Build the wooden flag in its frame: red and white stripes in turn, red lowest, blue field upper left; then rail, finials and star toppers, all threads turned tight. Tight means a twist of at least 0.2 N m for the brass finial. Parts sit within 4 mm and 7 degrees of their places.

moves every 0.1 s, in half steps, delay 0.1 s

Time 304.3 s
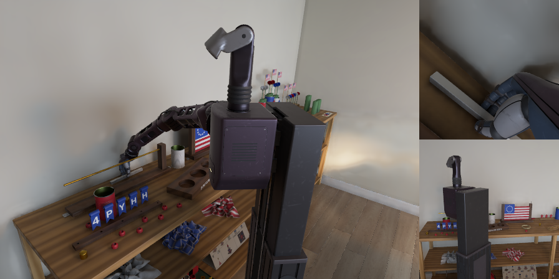C522 R395671551509599487421515559016t512525605i518553606m503553605r490554603l477556592e463585525

hold
hold
R502498498
hold
R502500498
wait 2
Rt500505500i500495500m500495500r500495500l500495500
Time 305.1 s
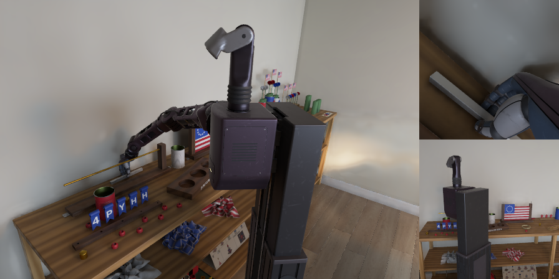C522 R395671551508599487421515559016t512525605i518553606m503553605r490554603l477556592e463586525

Rt501511497i500494498m500498499
Rt503524491i499487496m501494498l500496500
Rt503526488i499486494m501493497r500494500l500495500
R504496498i499485494m500492497r500495498
R502486498t503524488i499483493r501493497
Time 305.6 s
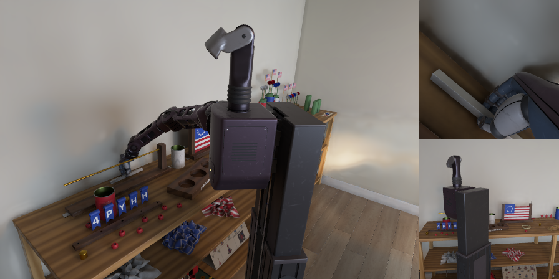C522 R395671551509599487421515559007t513531603i517550605m504550605r489550603l477549592e463586525

R502472496t502523489i500483493r501494497e505474512
R502462496t501521490i501484493r501497499e505464514
R502454496t500519492i501486495m501495498r500499500
R497446490t499517493i499488495m501496498
R495442486t498516494i499489496
